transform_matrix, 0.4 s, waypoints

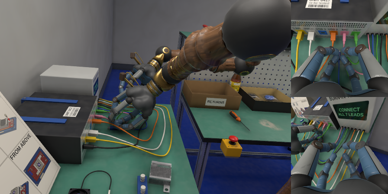R 672 -433 59, 63 54 -56, -18 -59 -78, 36, tips 0 -28 179, 28 0 179, 0 27 179, -27 0 179. L 729 -244 31, 69 -4 -72, 47 -74 49, 16, tips 0 22 178, 15 0 175, 1 -14 175, -17 0 175. Camera 745 492 454, -15 -91 -39, -99 13 8
right matrix: 0.758 -0.185 0.626 0.672 -0.594 -0.592 0.544 -0.433 0.270 -0.784 -0.559 0.059; gripper: 0.036; thumb: 0.000 -0.028 0.179; index: 0.028 0.000 0.179; middle: 0.000 0.027 0.179; ring: -0.027 0.000 0.179
left matrix: 0.555 0.467 0.688 0.729 0.674 -0.737 -0.044 -0.244 0.487 0.488 -0.724 0.031; gripper: 0.016; thumb: 0.000 0.022 0.178; index: 0.015 0.000 0.175; middle: 0.001 -0.014 0.175; ring: -0.017 0.000 0.175

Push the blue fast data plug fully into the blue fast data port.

right matrix: 0.758 -0.185 0.626 0.672 -0.594 -0.592 0.544 -0.433 0.270 -0.784 -0.559 0.060; middle: 0.000 0.028 0.179; ring: -0.028 0.000 0.179
left matrix: 0.562 0.472 0.679 0.722 0.671 -0.740 -0.041 -0.241 0.483 0.478 -0.733 0.034; gripper: 0.036; thumb: 0.000 0.029 0.179; index: 0.028 0.000 0.179; middle: 0.000 -0.027 0.179; ring: -0.030 0.000 0.180
